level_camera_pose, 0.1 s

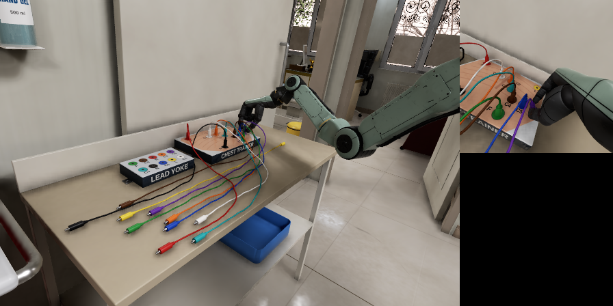R 99 357 1115, -29 95 -13, -79 -16 60, 6, tips 19 38 149, 21 73 150, 8 53 86, -14 49 77. Base. Camera 424, 4 40 92, 100 -9 0
R525589529471595487421484560006t500500500i500500500m500500500r500500500 B500500500

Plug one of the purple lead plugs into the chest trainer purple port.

R525589529471595486421484560005t499499500
